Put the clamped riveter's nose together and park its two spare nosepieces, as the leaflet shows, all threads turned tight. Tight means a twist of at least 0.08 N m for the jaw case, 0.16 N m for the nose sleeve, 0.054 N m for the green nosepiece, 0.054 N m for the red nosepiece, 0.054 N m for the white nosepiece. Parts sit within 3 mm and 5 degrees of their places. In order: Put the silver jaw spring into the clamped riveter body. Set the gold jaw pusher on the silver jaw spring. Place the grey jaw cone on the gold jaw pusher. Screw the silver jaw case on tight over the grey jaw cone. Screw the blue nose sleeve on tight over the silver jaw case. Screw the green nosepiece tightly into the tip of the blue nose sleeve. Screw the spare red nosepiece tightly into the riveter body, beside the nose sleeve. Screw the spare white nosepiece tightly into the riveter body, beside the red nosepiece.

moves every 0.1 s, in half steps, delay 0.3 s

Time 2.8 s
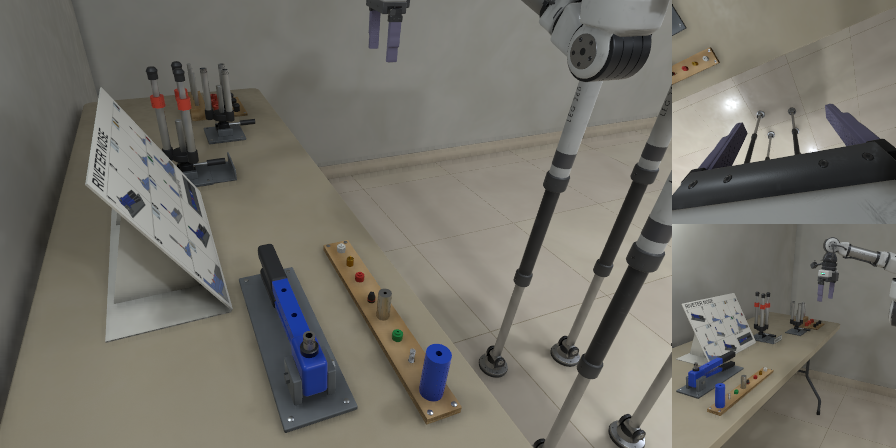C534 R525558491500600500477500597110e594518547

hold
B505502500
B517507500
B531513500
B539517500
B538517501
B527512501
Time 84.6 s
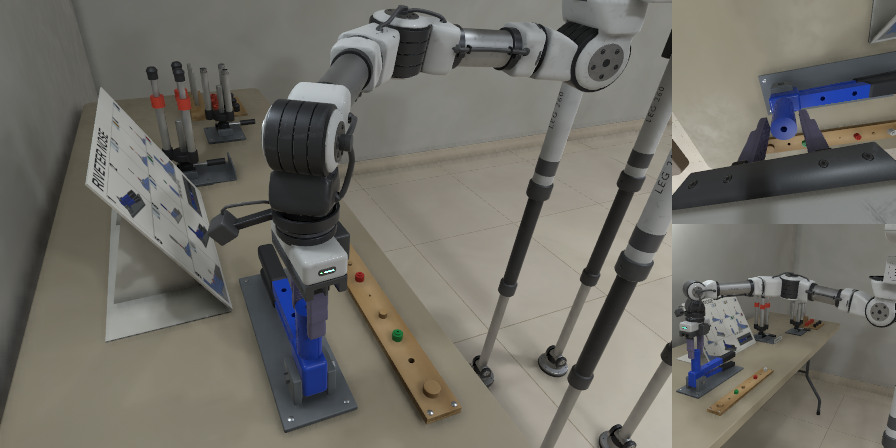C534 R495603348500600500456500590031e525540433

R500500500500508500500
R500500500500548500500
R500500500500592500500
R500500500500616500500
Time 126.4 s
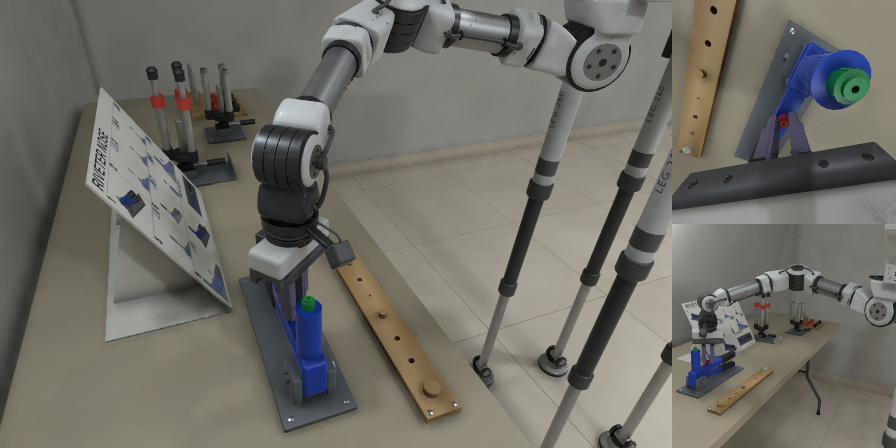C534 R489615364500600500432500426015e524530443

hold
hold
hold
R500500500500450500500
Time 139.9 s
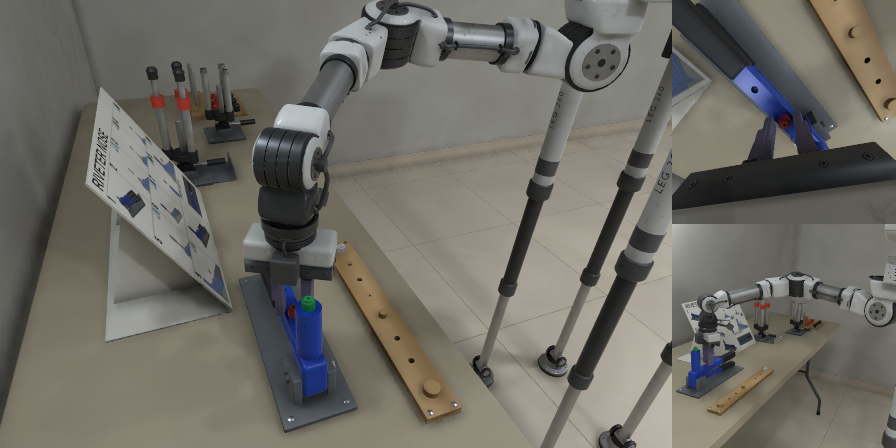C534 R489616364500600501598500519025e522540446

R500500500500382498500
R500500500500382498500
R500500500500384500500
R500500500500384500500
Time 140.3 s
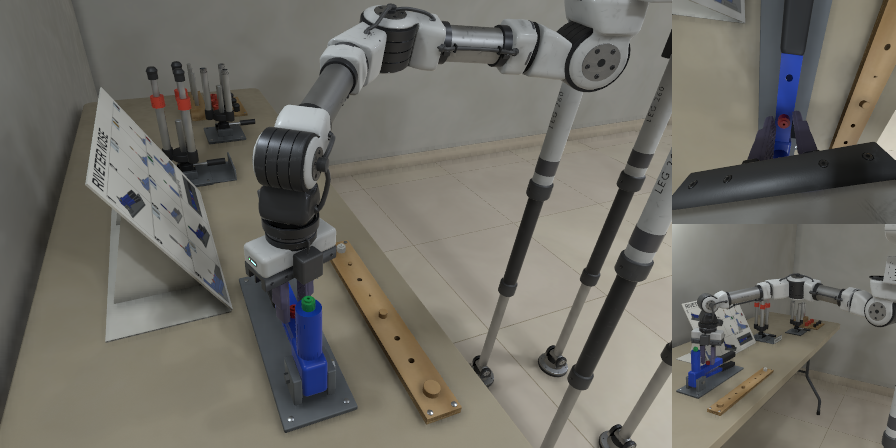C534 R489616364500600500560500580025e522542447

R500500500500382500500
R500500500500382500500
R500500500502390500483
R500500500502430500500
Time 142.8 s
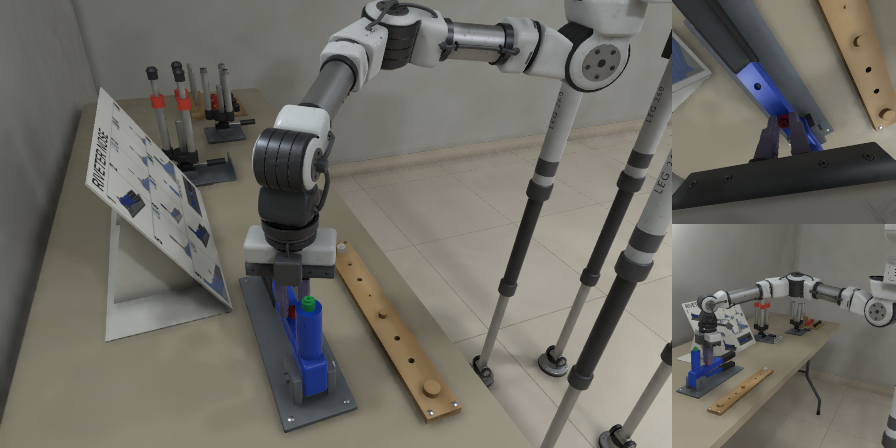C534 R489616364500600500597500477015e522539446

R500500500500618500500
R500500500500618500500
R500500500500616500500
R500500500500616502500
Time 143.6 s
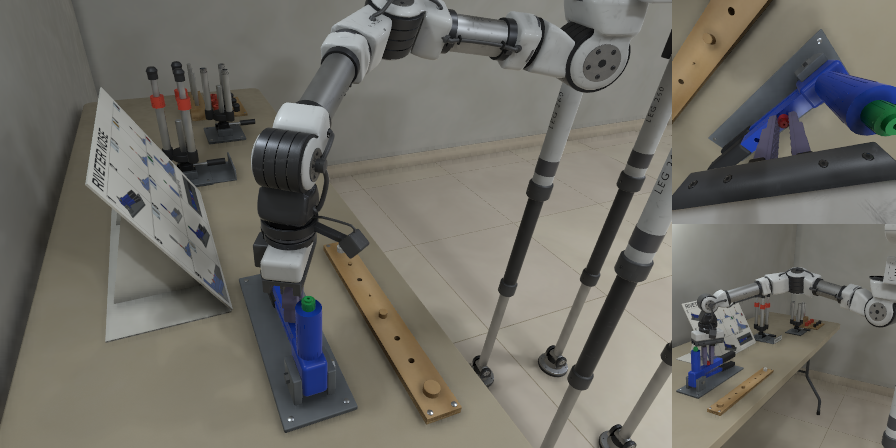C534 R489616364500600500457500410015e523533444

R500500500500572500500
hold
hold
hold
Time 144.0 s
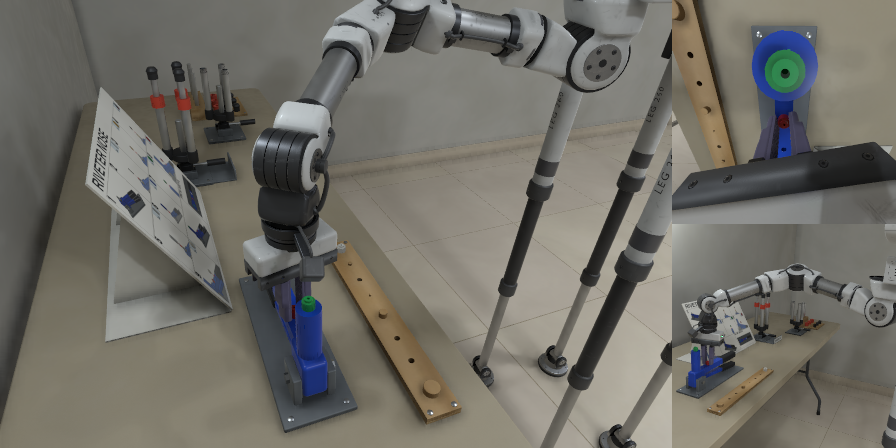C534 R489616364500600500410500457015e524531443

hold
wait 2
R500484500500478500500
R501468504500454500507
R505460521500430500500
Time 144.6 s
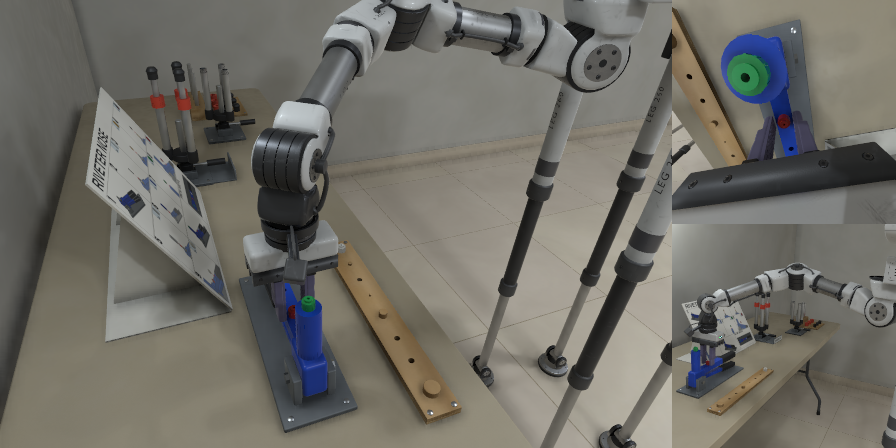C534 R489616364500600500407500462025e524531443

R511466544500416500500
R521480574500408500500
R528494597500406500500
R530508608500406498500
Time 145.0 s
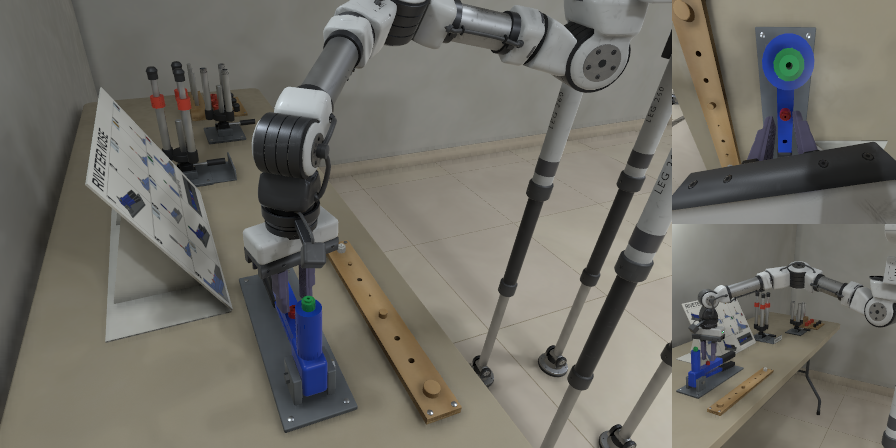C534 R490610368500600500433500425028e524527449

R532516608500408498500
R530522606500408498500
R530524606500406500500
R531532604500406500500
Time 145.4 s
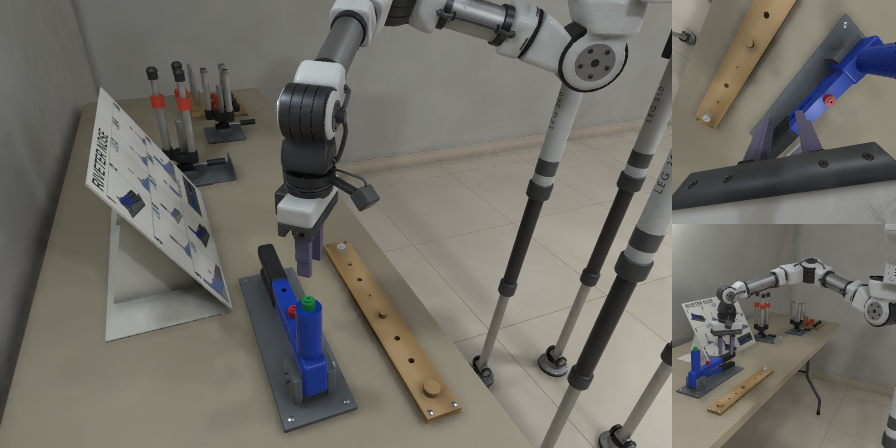C534 R495610387500600500486500401032e525525471

R531538602500408498500
R528548595502408498500
R524554585502408500500
R516550555500420500500
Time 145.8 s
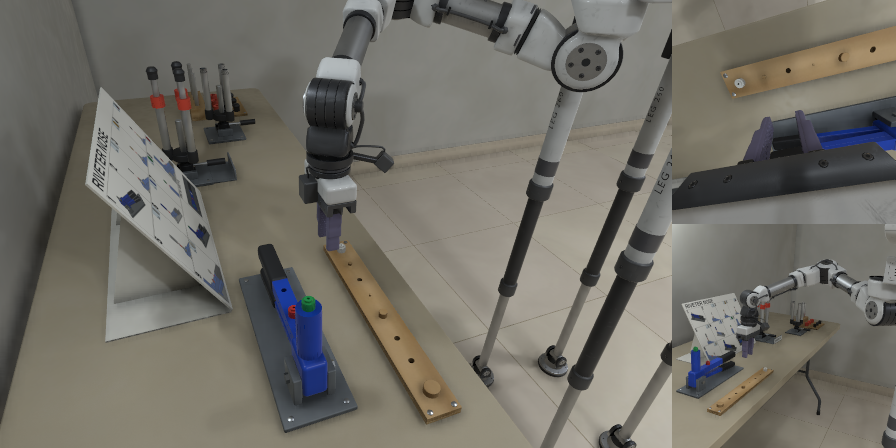C534 R503616411500600499558499418032e531527492

R508538529500440500500
R503522509500466500500
hold
hold
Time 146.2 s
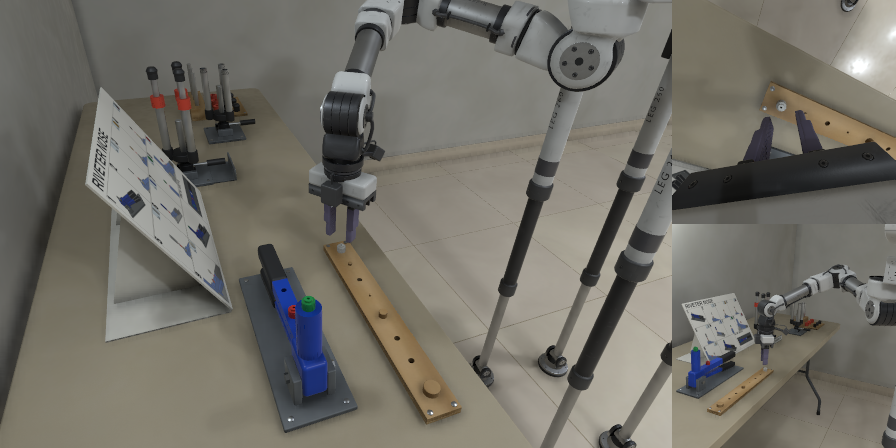C534 R506625423500600499591500458032e535532502

hold
R500500500500500500500
hold
hold
R498510500
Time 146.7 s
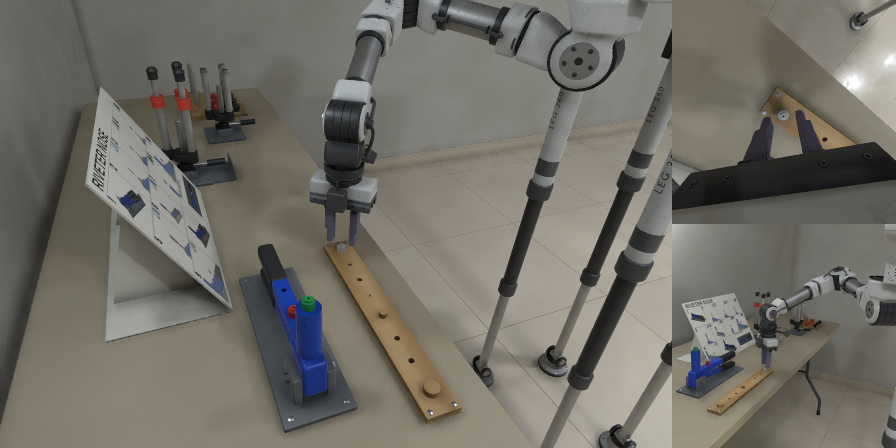C534 R506627424500600499594500467032e535533502

R498522500
R500526500
R500520500
R500512500
R500508500
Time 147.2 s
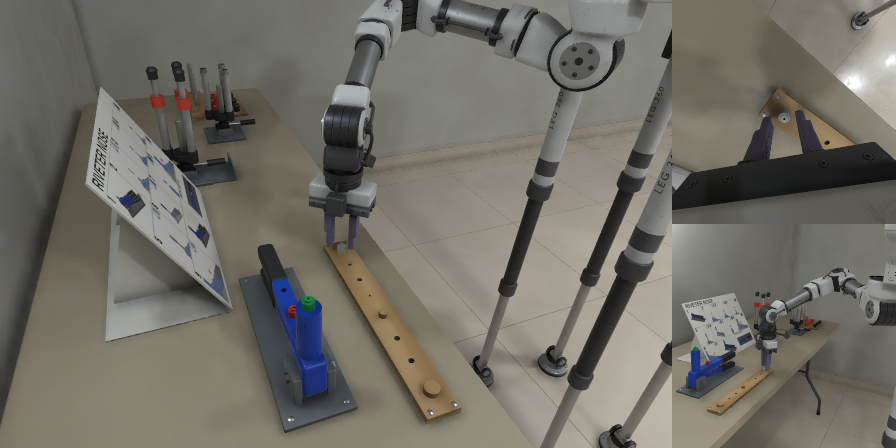C534 R506631424500600500594500467032e534535502

hold
hold
R500500500500500500476
hold
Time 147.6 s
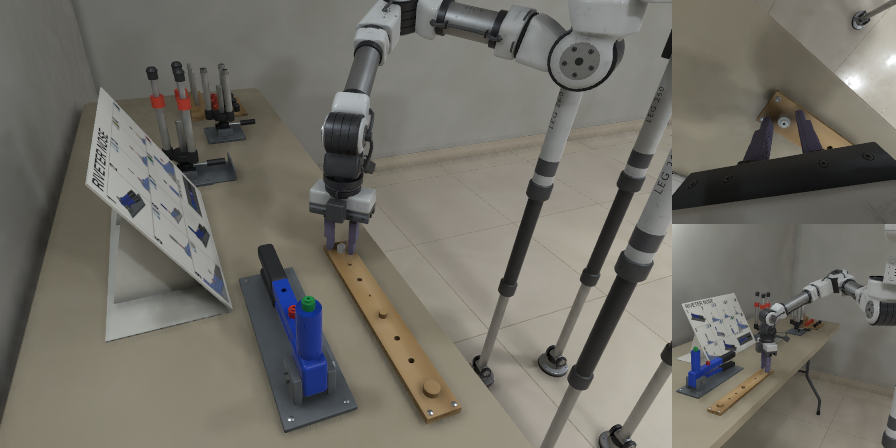C534 R506633424500600499594500467032e534536501

hold
hold
hold
hold
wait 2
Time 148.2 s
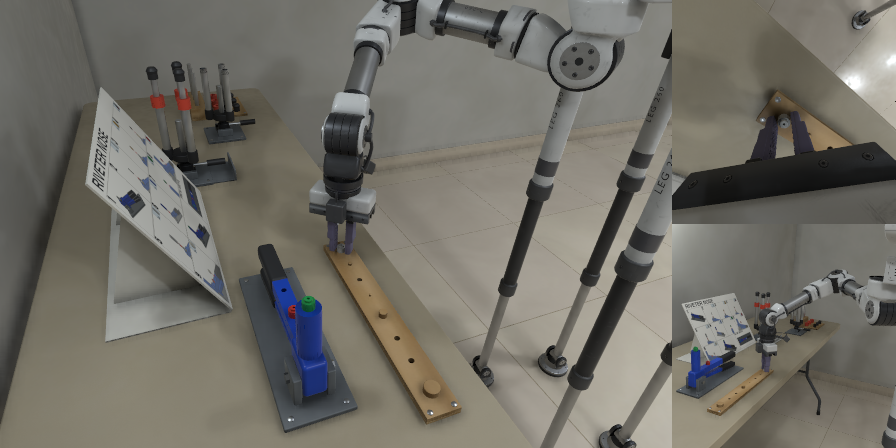C534 R506633424500600499594500467015e534536501

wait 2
R500484500500474500500
R499468496500446500500
R489456476500418500500
R479450454500402500500
R468444432500394500500
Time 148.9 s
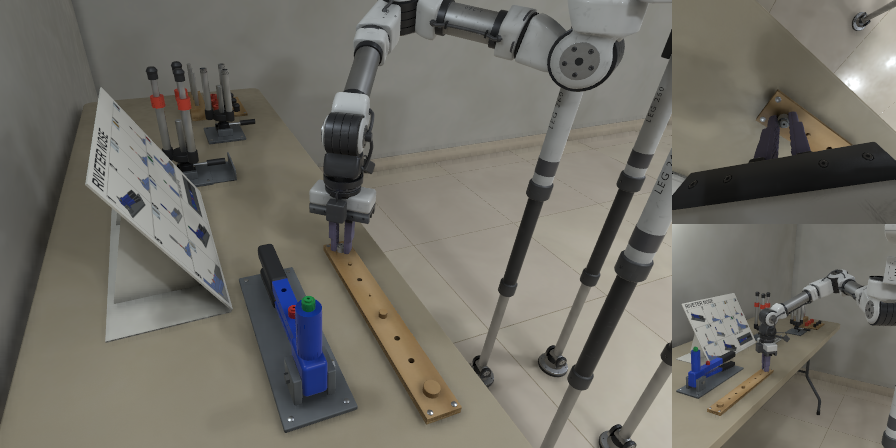C534 R506631424500600499598500479015e534534502

R460442417500392500500
R457446409500392500500
R458450407500392500500
R456454406500392502500
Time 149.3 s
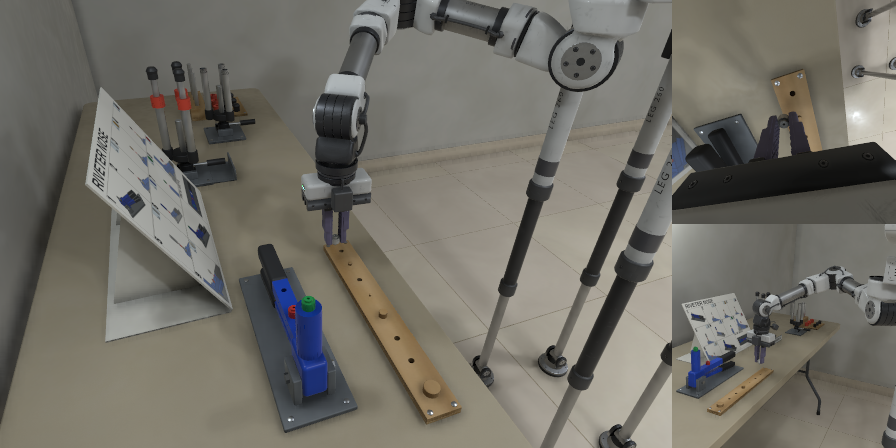C534 R501620413501600499589500546015e530532492

R454460404500390502500
R454472404500390500500
R457488409500394500500
R470506435500410502500
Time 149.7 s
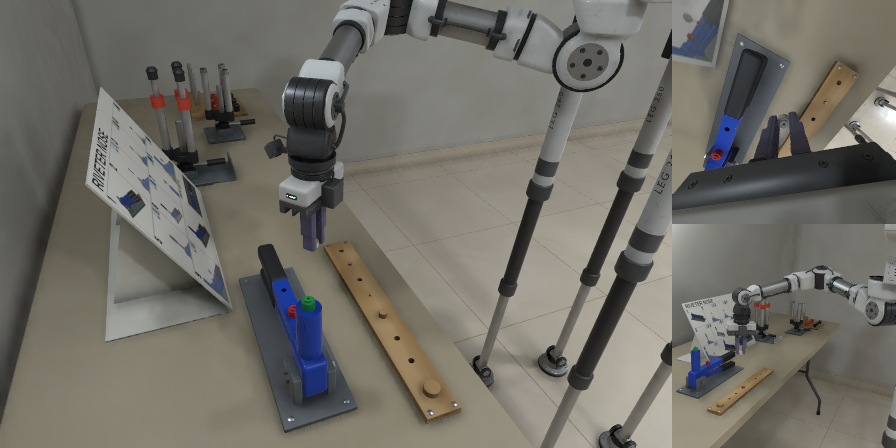C534 R491609391500600500521500598015e524533474

R483522465500428502500
R494518489500458502500
R498508498
hold
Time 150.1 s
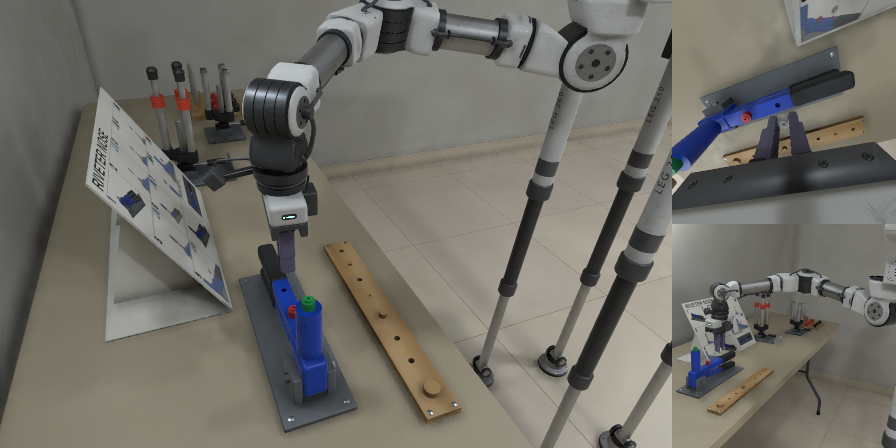C534 R484609377500600500457500590015e522538458

hold
R500500500
hold
hold
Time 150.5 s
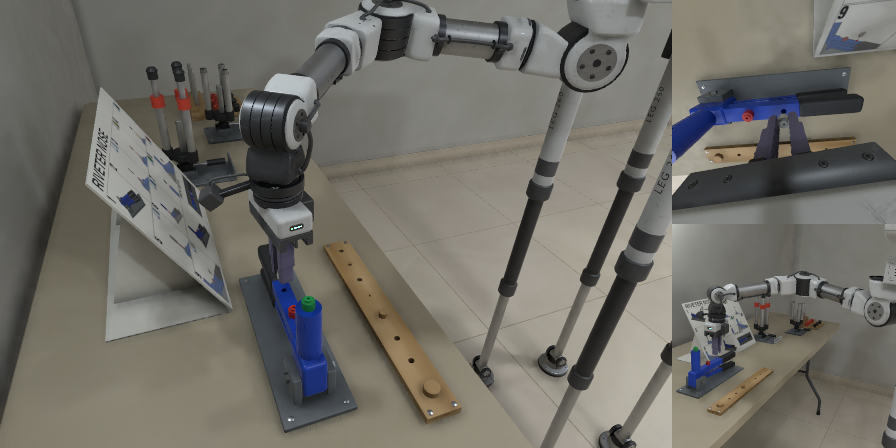C534 R484610377500600500451500587015e522539458

R500510500
R500520500
R500522500
R500518500
R500512500
R500510500
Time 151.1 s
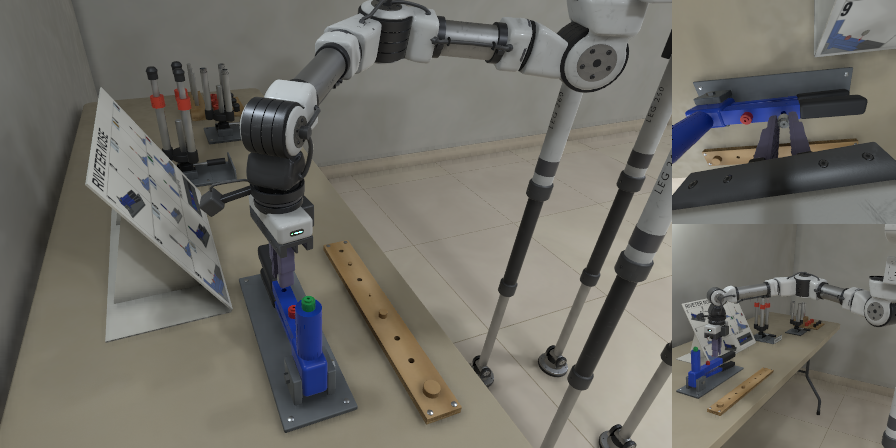C534 R484613377500600500451500587015e521541458

R500508500
R500508500
hold
hold
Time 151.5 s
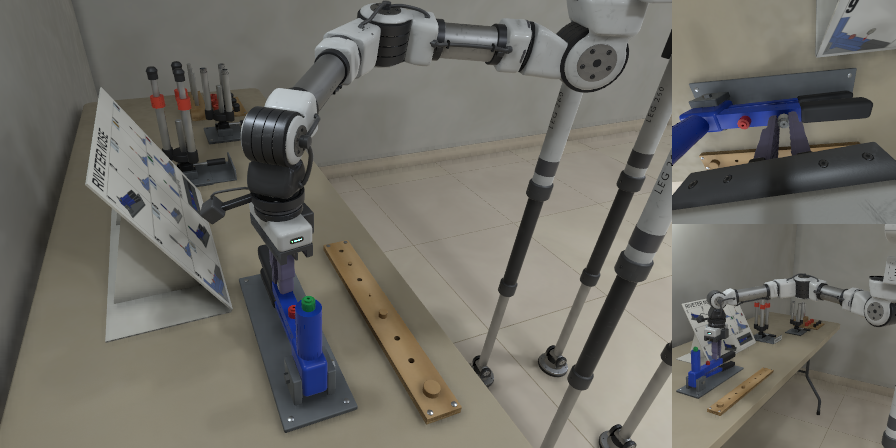C534 R484615377500600500451500587015e521542458

R500504502500550500500
R500504502500598500500
R500504502500622500500
R500504500500624500500
R500504500500626500500
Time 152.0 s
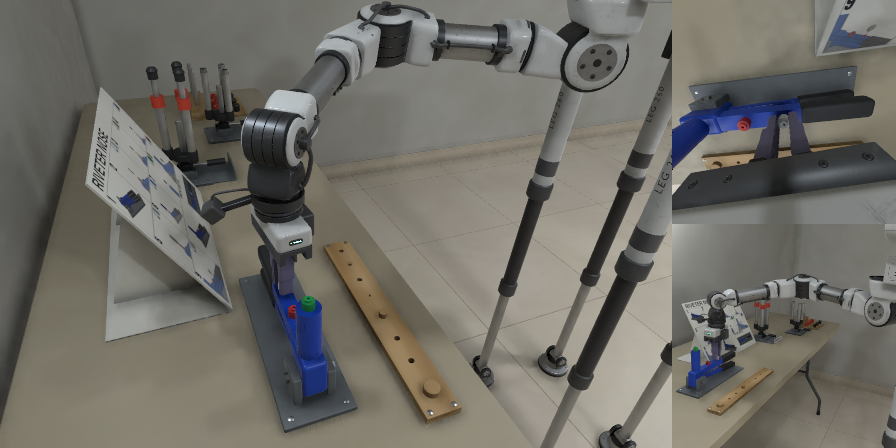C534 R484615377500600500482500598015e521541458

R500504500500626500500
R500504500500626500500
R500504500500626500500
R500504500500624500500
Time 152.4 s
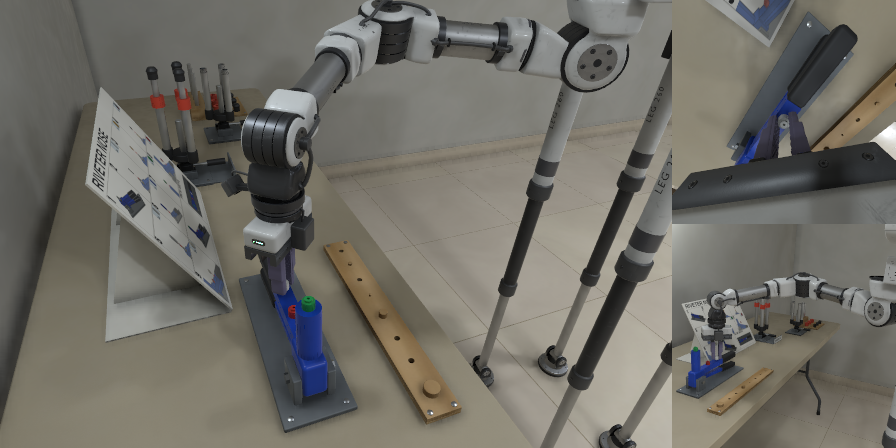C534 R484615377500600500556500583015e521540457

R500504500500624500500e503482496
R500502500500626500500
R500502500500626500500
R500502500500624500500
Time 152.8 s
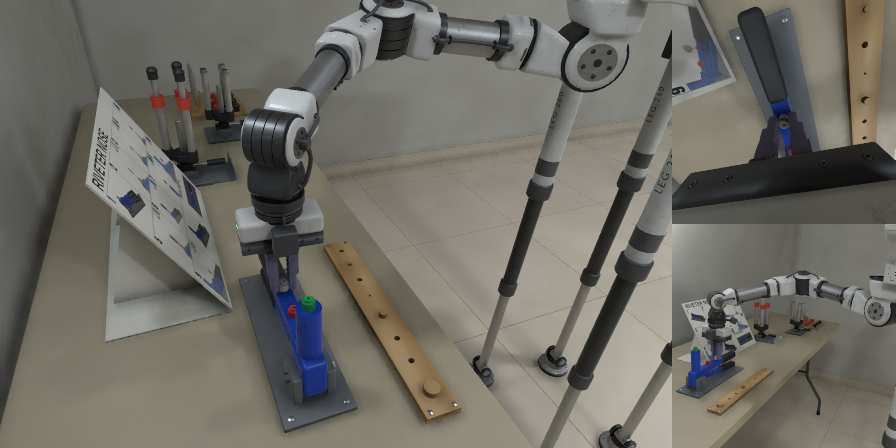C534 R484615377500600500600500509015e522537456

R498502500500624500500
R498502500500624500500
R498502500502624500500
R498502500502624500500
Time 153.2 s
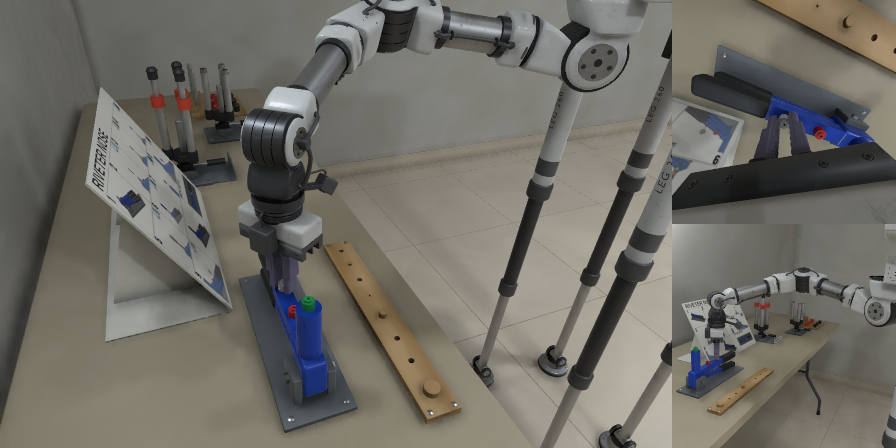C534 R484616377501600500561499420015e522534456

R498502500500624500500
R498502500500624502500
R498502500500624502500
R500502500500624500500
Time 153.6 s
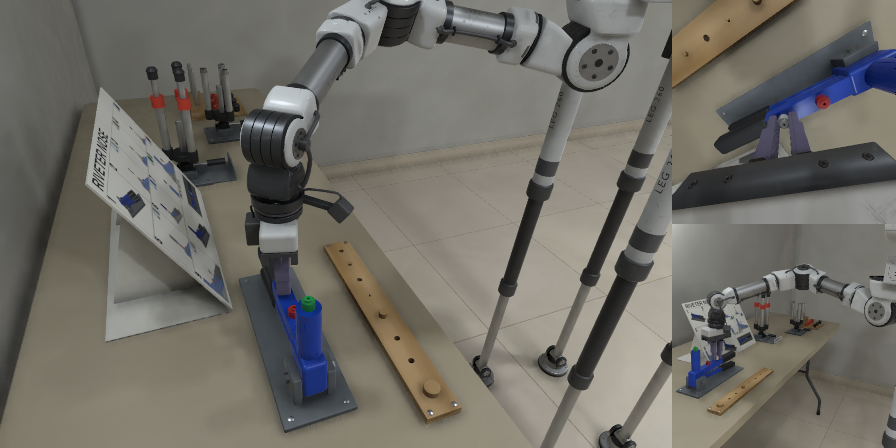C534 R484616377501600500476500403015e523530454

R500502500500616500510
R500502500500574500500
R500502500500528500500
R498500500
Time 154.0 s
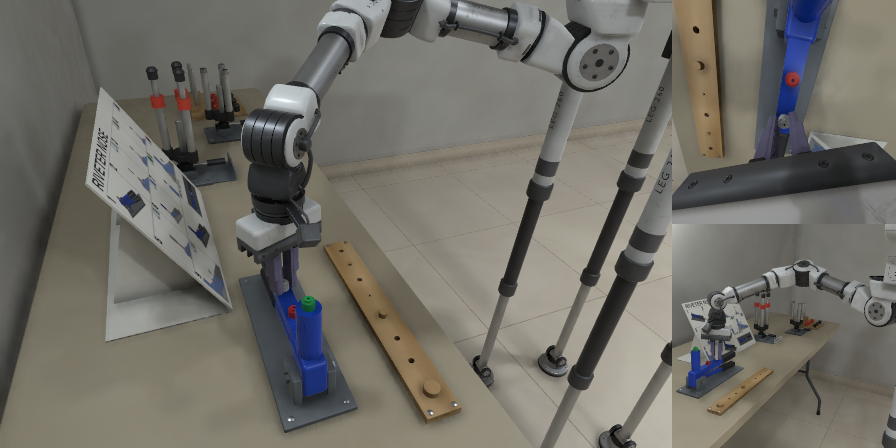C534 R484616377500600500415500447015e524526452

R498498500500500500500
hold
hold
R500500500500450500500
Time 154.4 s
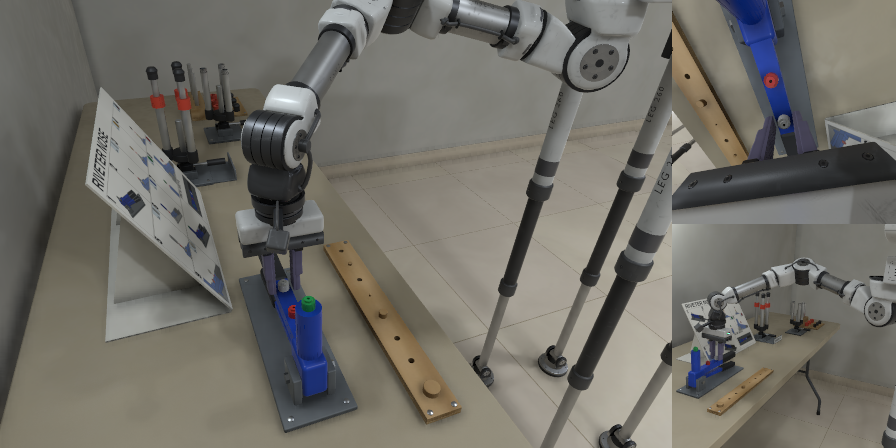C534 R484616377500600500406500467025e524526452

R500500500500402500500
R500502500500378500500
R500500500500376500500
R500500500500376500500
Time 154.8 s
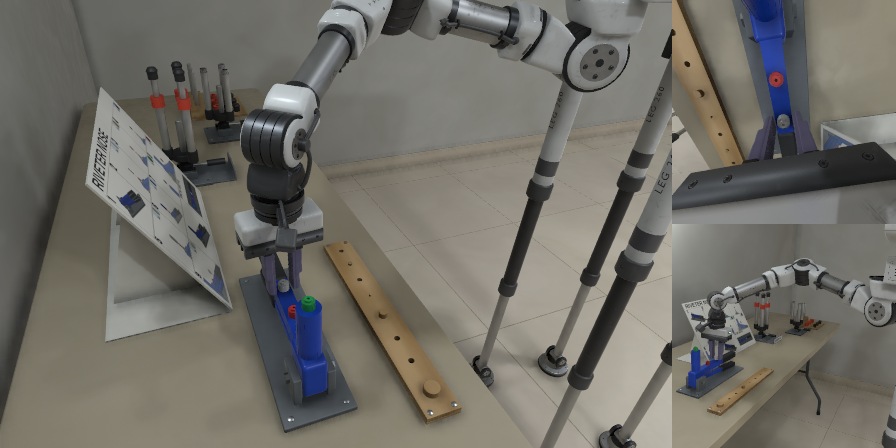C534 R484616377500600500429500430025e523527453

R500500500500376500500
R500500500500376500500
R502500500500376500500
R500500500500376500500
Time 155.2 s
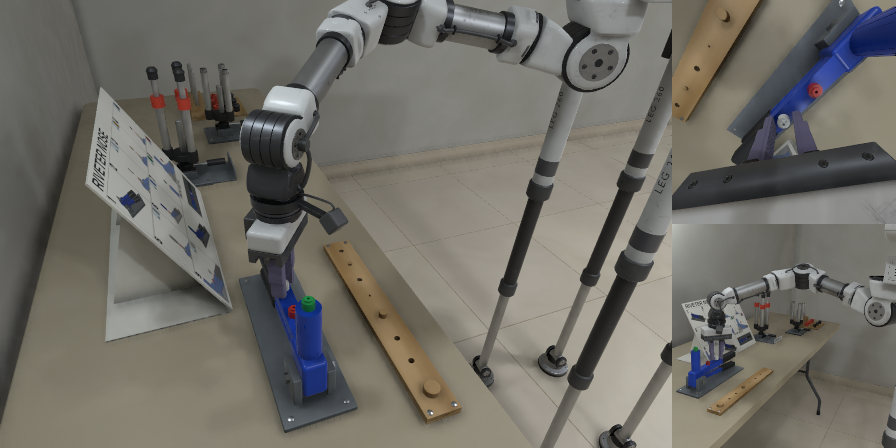C534 R484616377500600500499500400025e523532454

R500500502500376500500
R500500500500376500500
R500500500500376500500
R500500498500376500500
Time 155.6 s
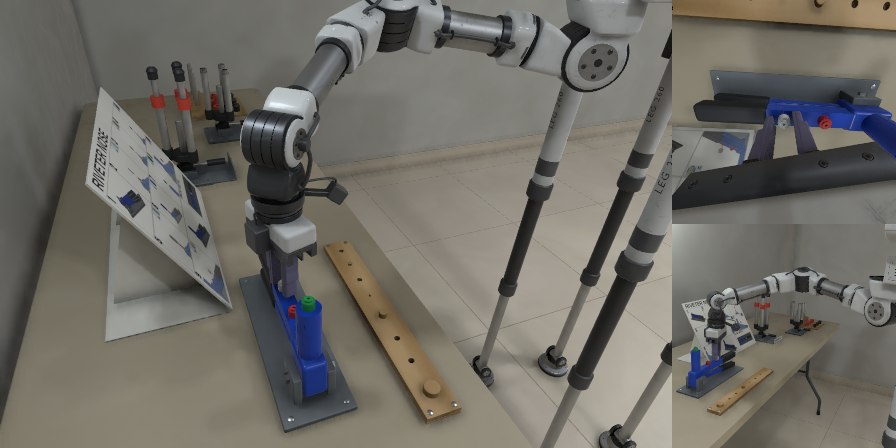C534 R484616377500600500577500436025e522535456

R500502500500378500500
R500500500500378500500
R500500500500376500500
R500500500500376500500
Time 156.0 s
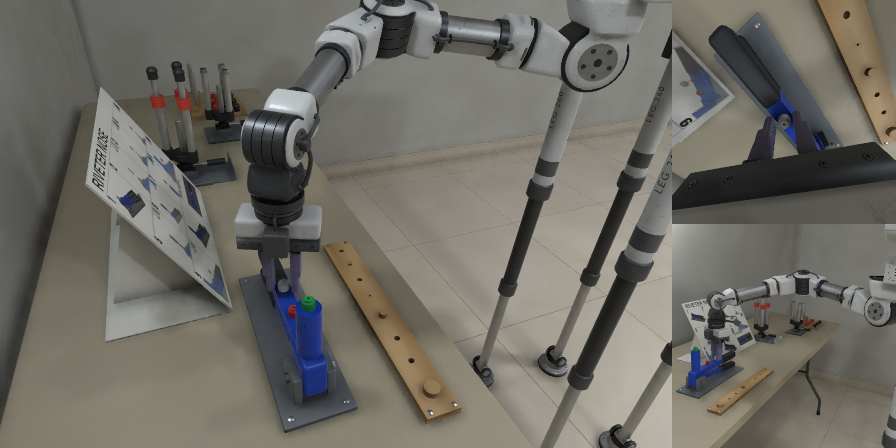C534 R484616377500600500598500519025e522538457

R500500500500376498500
R500500500500376498500
R500500500500376500500
R500500500500376500500
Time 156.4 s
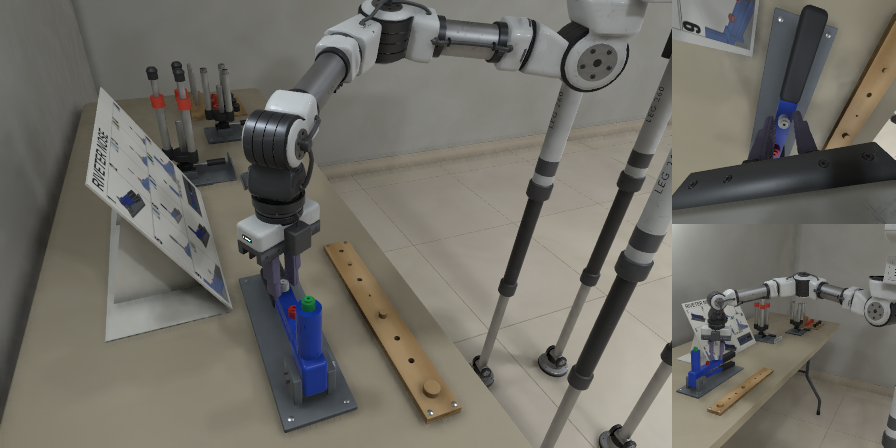C534 R484616377500600500547500588025e521540457

R500500500500384500483
R500500500500426500500
R500500500500470500500
hold
